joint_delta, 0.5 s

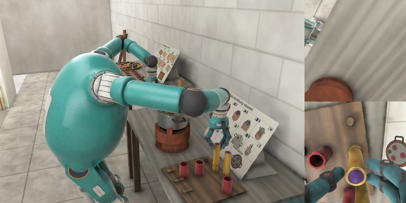R joints 86 74 -76 100 90 -76 47, 495 -297 147, 0 -1 -100, 100 -3 0, 30, tips 0 -24 145, 12 23 147, -12 23 147. L joints 97 84 -84 133 -91 76 101, 363 245 191, 0 2 -100, 87 50 1, 126, tips 0 95 132, 12 -93 134, -12 -93 134. Torso joints 443. Base. Camera -86 -1190 769, 28 89 -37, 95 -30 -2

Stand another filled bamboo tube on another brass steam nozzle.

R500500500500500500500476t500505500i500491500m500493500 Lt500501499i500499500m500499500 B500500500
